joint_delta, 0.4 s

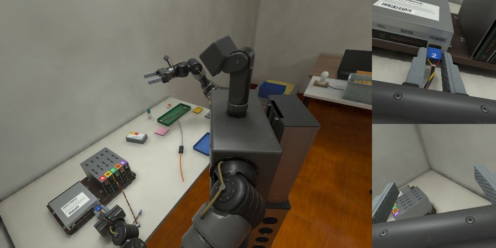R joints 9 62 45 128 -63 4 -81, 481 -438 429, 88 48 -7, 47 -88 -7, 110. L joints 54 40 -102 101 35 -26 -121, 617 130 51, 84 -51 -21, -52 -86 0, 22. Torso joints 693. Base. Camera 140 515 813, 12 -80 -59, -99 -11 -6

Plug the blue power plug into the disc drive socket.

L501487503482496503503478
